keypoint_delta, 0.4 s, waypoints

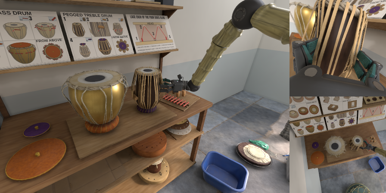R 108 388 925, -100 1 1, 1 1 100, 104. Base. Camera 581, 0 46 89, 100 -1 0

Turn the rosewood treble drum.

R499501500500499492500498508 B500500500
